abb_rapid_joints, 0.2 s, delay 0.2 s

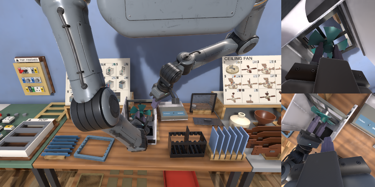R joints 41 36 -106 122 -19 -70 92, 243 -30 207, 36 23 -90, 54 -84 0, 0. L joints -25 -7 -22 61 10 52 129, 301 35 114, 98 -19 0, 14 71 69, 30. Torso joints 681. Base. Camera -417 140 608, 89 -14 -44, -17 -99 -3
T_ROB_R: MoveAbsJ [40.9,35.5,-105.6,122.5,-18.5,-69.6,92.0], vmax, fine, tool0;
T_ROB_R: g_MoveTo 0.0;
T_ROB_L: MoveAbsJ [-25.1,-6.5,-21.7,60.6,10.0,52.1,129.2], vmax, fine, tool0;
T_ROB_L: g_MoveTo 30.1;
Set_torso [681.4];
Set_base [0.0,0.0,0.0];

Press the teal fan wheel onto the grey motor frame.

T_ROB_R: MoveAbsJ [41.2,35.5,-106.1,121.4,-18.1,-68.5,91.8], vmax, fine, tool0;
T_ROB_R: g_MoveTo 0.3;
T_ROB_L: MoveAbsJ [-23.0,-7.3,-21.4,59.9,9.7,50.7,128.9], vmax, fine, tool0;
T_ROB_L: g_MoveTo 20.3;
Set_torso [680.2];
Set_base [-0.2,0.1,0.0];
